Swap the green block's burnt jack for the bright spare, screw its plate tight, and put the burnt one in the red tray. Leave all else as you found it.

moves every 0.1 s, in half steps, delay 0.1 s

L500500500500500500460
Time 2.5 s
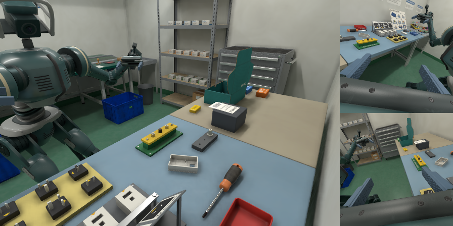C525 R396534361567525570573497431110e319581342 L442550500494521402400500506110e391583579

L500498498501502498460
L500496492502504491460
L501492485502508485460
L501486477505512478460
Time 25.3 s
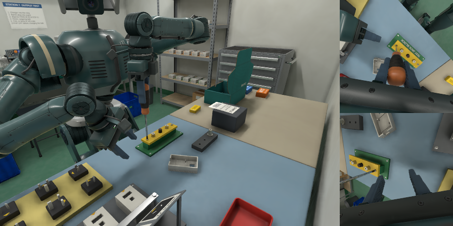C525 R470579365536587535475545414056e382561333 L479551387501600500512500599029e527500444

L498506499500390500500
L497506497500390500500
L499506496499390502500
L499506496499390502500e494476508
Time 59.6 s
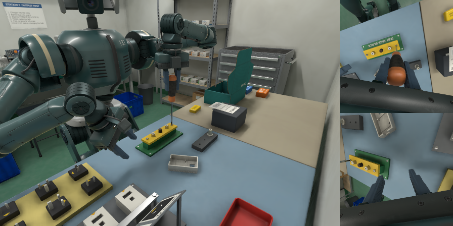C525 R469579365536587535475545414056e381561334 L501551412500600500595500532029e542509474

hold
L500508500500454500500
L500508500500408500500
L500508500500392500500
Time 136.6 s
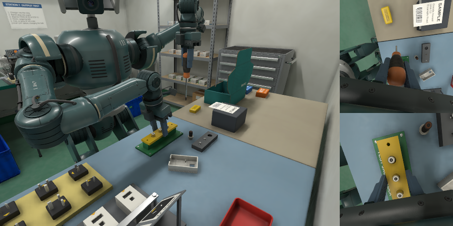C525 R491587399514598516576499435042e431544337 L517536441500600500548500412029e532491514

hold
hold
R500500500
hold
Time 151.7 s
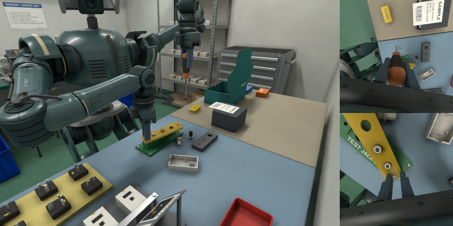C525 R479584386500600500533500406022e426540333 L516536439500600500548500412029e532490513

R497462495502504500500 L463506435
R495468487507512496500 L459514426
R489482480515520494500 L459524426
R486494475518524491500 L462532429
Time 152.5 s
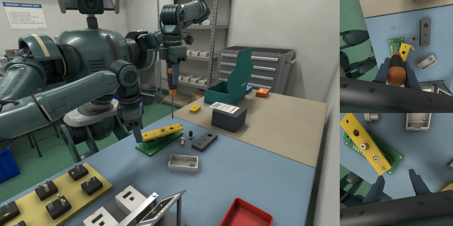C525 R475577378512598518507517402056e410540327 L502545413500600500548500412029e532482482

R484502469520530491500
R486502468520530491500
R487500470518528489500
R487500470518528489500
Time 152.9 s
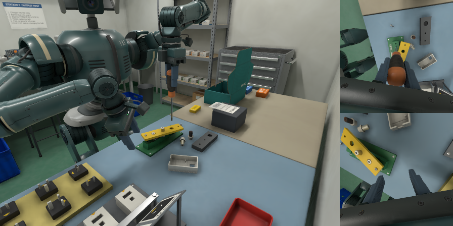C525 R472577371524593529488532406056e393542325 L501546412500600500548500412029e532483480

R487500472518526491500
R488502478515520494500
R495500487509512496500
R499500494
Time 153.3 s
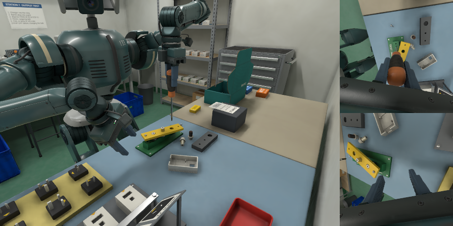C525 R469577366535587535475544414056e379542326 L501546412500600500548500412029e532483481

hold
hold
L500492500e494492501
L500482500e493488506
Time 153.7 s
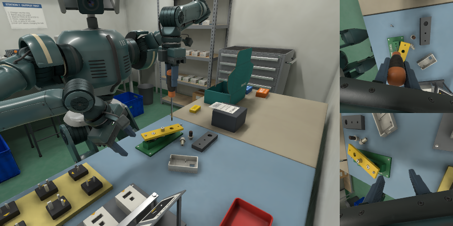C525 R469577366536587535474545415056e378542327 L501546412500600500548500412029e532482481

L503470503
L507462513
R504500507498496500500 L520466530
R510498516494490499500 L535474549
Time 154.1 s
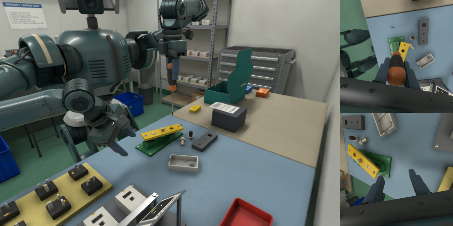C525 R469577366535587535474545414056e378542327 L503540414500600500548500412029e531480483

R519496526487482499500 L547484565
R525496535484474500500 L551490574
R530496540483470498500 L555494579
R531496542483470498500 L557496583
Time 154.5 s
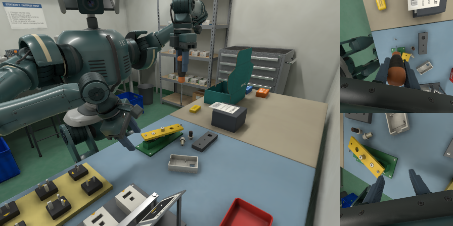C525 R473576372531590532488536408056e387543326 L513536428500600500548500412029e533485499

R531496544481468498500 L557494583e491540589
R534494545479468499500 L557494581
R534494545481468498500 L552494576
R533494543481468498500 L548496569
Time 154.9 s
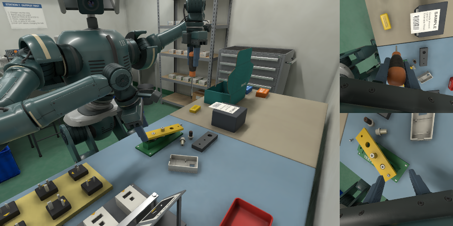C525 R481575382525594525511523403056e404543327 L525535446500600500548500412029e532494518

R533494541481468497500 L535496549
R533494541481470497500 L522498532
R530494540481470498500 L512498514
R528494538484472500500 L505498503500500500500
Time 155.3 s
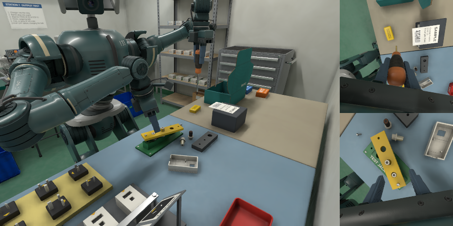C525 R488574391521596516534508406056e421541331 L532535456500600500548500412029e530502527

R523496527487480499500
R515498519491486498500
R506498509
hold
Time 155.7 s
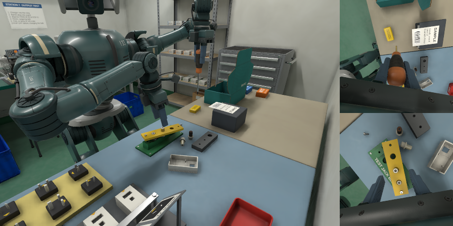C525 R492573396520598510547500412056e432538336 L532534456500600500548500412029e530502527

hold
R500508502
R501518504
R503530503
R503538503
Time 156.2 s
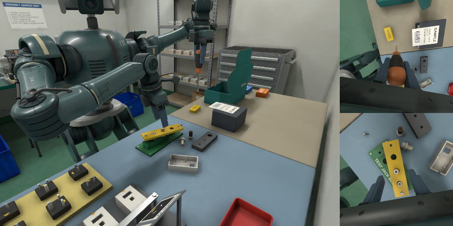C525 R492574397520597510547500412056e432539336 L532535456500600500548500412029e530502527

R503538503
R502534501
R502524501
R502516501
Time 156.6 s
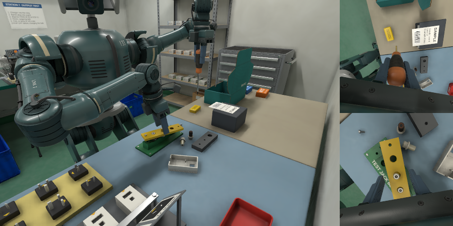C525 R493582397520597510547500412056e432543337 L532535456500600500548500412029e530502527

hold
R500502500
R500500500500500500460
R500500500500500500460
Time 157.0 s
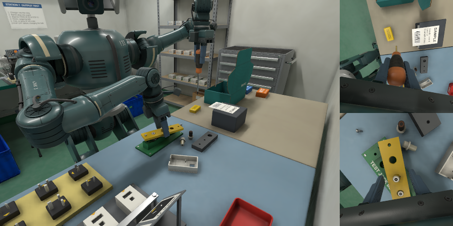C525 R493585397520597510547500412056e432544337 L532535456500600500548500412029e530502527

R500500500500500500460
R500500500500500500460
R500500500500500500490
R500500500500500500490
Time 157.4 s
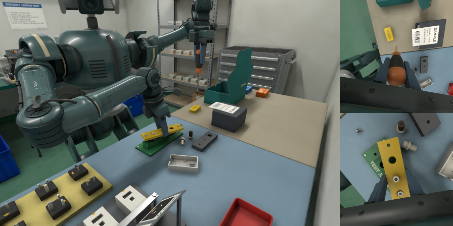C525 R493585397520597510547500412042e432544337 L532535456500600500548500412029e530502527

R500500500500500500490
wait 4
R498500500500492500500
R495500503500482500500
R495500505500478500500
R495500505500478500500
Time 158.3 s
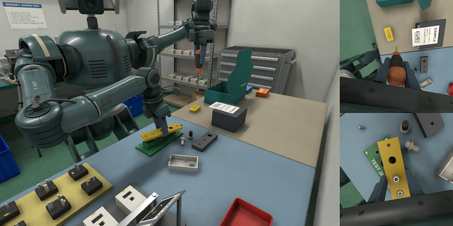C525 R493585398519597512554500416042e432544337 L532535456500600500548500412029e530502527

R495500505502480500500
R495498505502480500500
R495498505500478500500
R495500505500480500500
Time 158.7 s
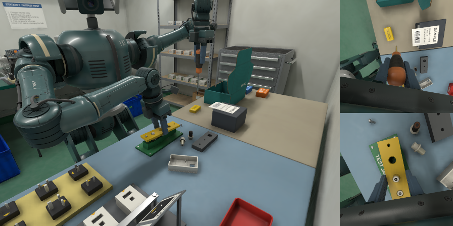C525 R492585399517597515567500426042e431544337 L532534456500600500548500412029e530502527

R497500503500484500500
R497500503500488500500
R497500503500490500500
R497500503500490500500
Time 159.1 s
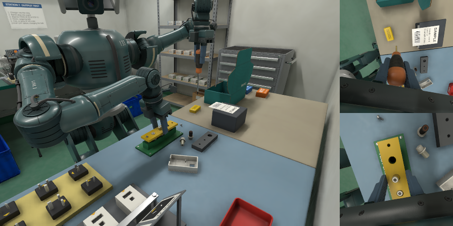C525 R491585400515597517575500434042e431543337 L532534456500600500548500412029e530502527

hold
hold
hold
hold
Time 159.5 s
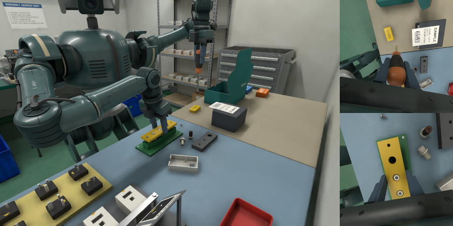C525 R491585400515597517577500437042e431543337 L532535456500600500548500412029e530502527

hold
R501500498500504500500
hold
R502500500500504500500
R500496500
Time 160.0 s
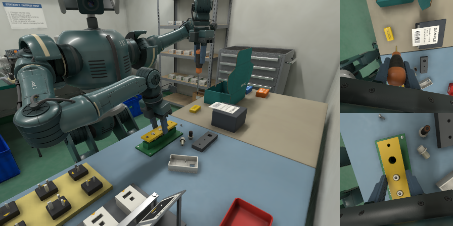C525 R491585400515597517576500435042e431543337 L532535456500600500548500412029e530502527

R500492500
R500484500
R502476500500498500500
R512474497
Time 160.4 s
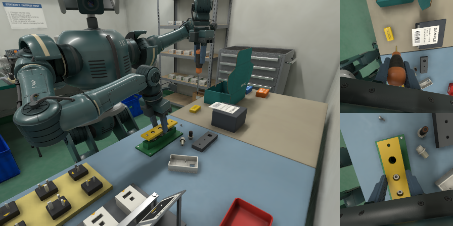C525 R491583400515597517576500435042e431542337 L532535456500600500548500412029e530502527

R525476492
R547486482
R566494476
R579500470
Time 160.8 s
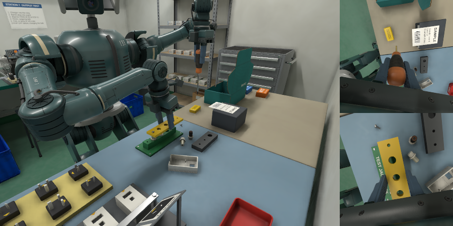C525 R498579397514597517576500435042e434539338 L532534456500600500548500412029e530502527

R585502469
R585504469
R583502469
R583502469
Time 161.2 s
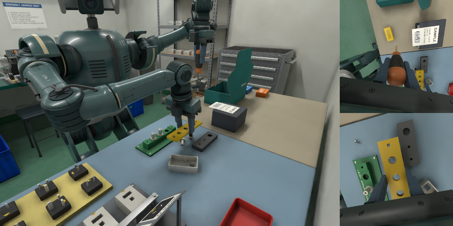C525 R516579390514597517576501435042e442538344 L532535456500600500548500412029e530502527

R585502469
R585502469
R583504469
R571512472
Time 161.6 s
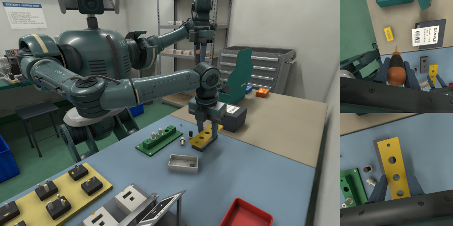C525 R535579384514597518576501435042e453534354 L532534456500600500548500412029e530502527

R558524477
R536540487
R515554494
R503554497
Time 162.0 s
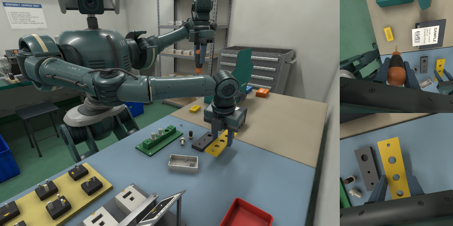C525 R545586380514597518576500435042e461533368 L532535456500600500548500412029e530502527

R502546500
R500532500
R500520500
R500510498
